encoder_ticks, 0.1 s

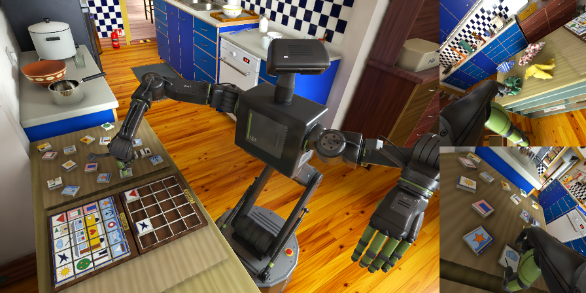R joints 105 49 -125 87 83 -99 150, 466 -416 28, 0 1 -100, -43 -90 0, 33, tips 16 14 109, 15 80 110, 6 43 74, -10 41 66, -22 39 59. L joints 51 108 -15 115 106 -83 19, 327 430 311, 0 0 -100, -100 0 0, 96, tips 15 12 123, 21 -106 124, 4 -106 125, -13 -107 122, -28 -104 102. Torso joints 330. Base. Camera 797 399 813, -59 -52 -62, -68 73 4
3240,2602,627,3033,2998,918,3757,33,16,14,109,15,80,110,6,43,74,-10,41,66,-22,39,59,2634,3282,1876,3354,3258,1108,2265,96,15,12,123,21,-106,124,4,-106,125,-13,-107,122,-28,-104,102,330,0,0,2048

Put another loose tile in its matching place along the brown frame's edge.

3234,2603,626,3035,2992,925,3756,33,16,14,109,16,80,110,6,44,73,-10,41,65,-21,39,59,2633,3282,1876,3354,3258,1108,2265,96,15,12,123,21,-106,124,4,-106,125,-13,-107,122,-28,-104,102,330,0,0,2048
